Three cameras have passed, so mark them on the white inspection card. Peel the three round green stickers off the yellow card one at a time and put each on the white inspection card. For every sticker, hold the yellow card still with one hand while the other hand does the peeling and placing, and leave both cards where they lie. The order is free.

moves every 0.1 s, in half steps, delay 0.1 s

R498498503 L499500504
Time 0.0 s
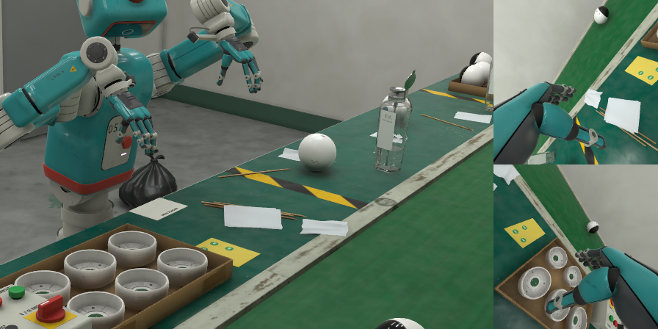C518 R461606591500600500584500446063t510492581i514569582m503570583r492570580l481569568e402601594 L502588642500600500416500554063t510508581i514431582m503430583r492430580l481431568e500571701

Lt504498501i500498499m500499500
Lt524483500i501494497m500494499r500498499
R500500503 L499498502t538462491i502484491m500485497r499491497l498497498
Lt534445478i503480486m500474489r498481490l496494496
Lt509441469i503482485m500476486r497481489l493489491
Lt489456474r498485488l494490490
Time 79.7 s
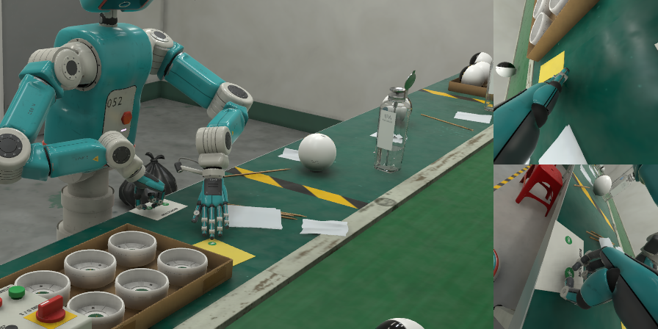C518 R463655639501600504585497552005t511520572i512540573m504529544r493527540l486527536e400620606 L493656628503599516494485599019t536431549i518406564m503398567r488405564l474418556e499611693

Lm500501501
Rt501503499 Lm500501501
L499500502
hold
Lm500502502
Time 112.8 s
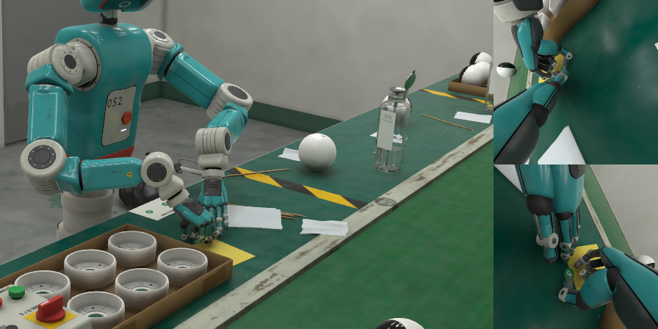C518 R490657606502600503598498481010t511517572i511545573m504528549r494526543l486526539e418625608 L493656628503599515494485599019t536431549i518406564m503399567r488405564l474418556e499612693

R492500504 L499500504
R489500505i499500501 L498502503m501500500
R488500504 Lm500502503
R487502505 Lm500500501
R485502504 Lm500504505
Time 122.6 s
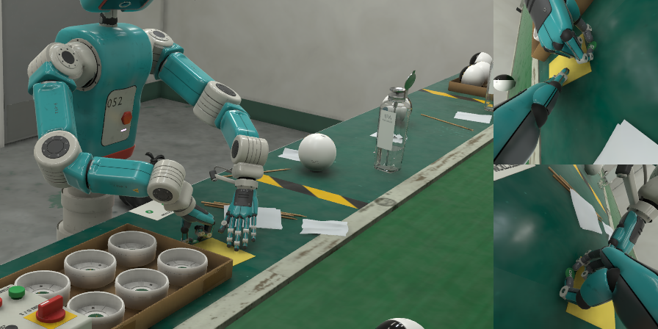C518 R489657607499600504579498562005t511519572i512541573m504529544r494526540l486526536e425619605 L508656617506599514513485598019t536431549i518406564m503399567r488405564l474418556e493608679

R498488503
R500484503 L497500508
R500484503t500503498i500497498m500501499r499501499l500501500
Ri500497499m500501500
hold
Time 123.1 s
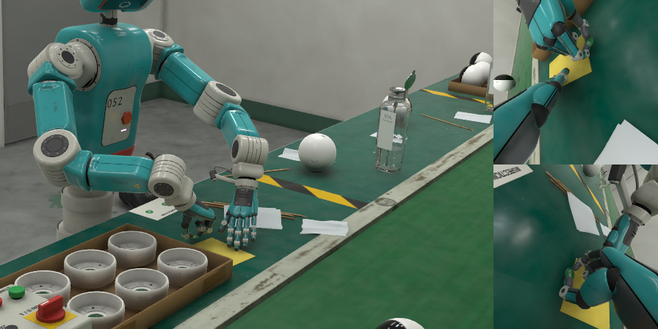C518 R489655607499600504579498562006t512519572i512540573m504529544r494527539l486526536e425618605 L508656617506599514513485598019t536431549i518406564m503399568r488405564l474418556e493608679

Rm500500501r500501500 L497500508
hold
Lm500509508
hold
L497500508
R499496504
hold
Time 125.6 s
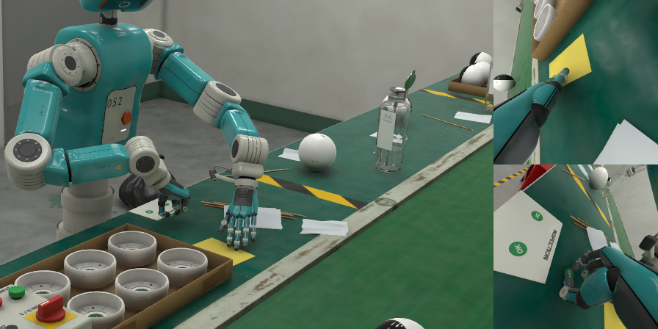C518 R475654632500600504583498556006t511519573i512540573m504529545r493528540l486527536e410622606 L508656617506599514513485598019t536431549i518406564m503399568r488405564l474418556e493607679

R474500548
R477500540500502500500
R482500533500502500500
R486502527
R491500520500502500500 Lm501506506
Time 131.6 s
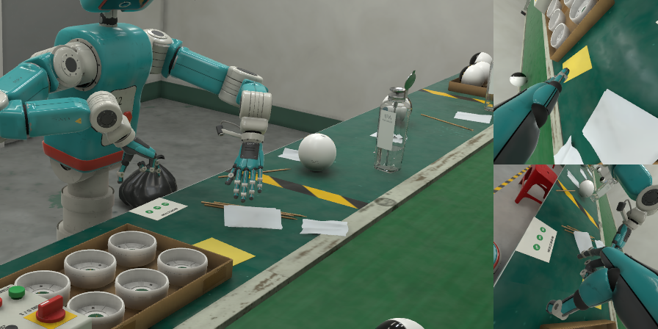C518 R459632622499600504585499552047t510492580i510569580m504529549r494527543l486525539e394600599 L510637633506599515513484598019t536431549i518406564m503398567r488405564l474418556e505602697

R498500503
hold
hold
hold
hold
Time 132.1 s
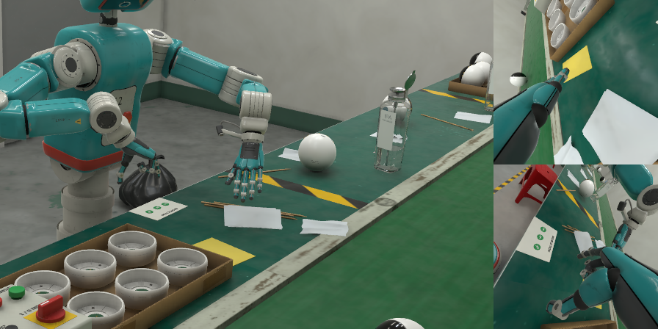C518 R459632622499600504585499552047t510492580i510569580m504529549r494527543l486525539e394600599 L510637633506599515513484598020t536431549i518406564m503398566r488405564l474418556e505602697

hold
hold
hold
hold
hold
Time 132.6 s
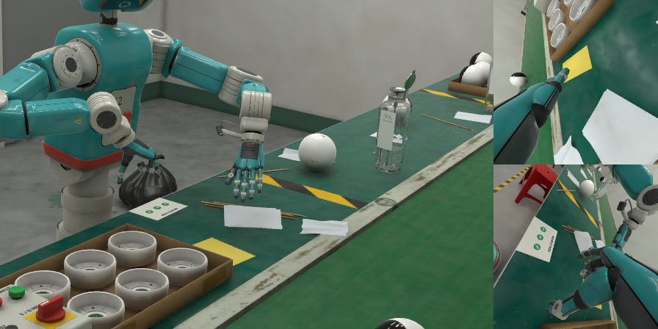C518 R459632622499600504585499552047t510492580i510569580m504529549r494527543l486525539e394600599 L510637633506599515513484598020t536431549i518406564m503398566r488405564l474418556e505602697

done
